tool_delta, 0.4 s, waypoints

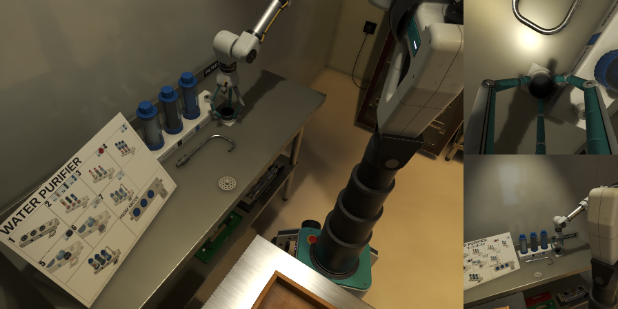R -14 859 992, 0 100 0, -78 -1 63, 50, tips 0 -30 199, 28 17 199, -27 16 199. Base. Camera 884, 0 74 67, 100 0 0

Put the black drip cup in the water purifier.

R500500502500500500506t500497500i503502501m498501500 B500500500
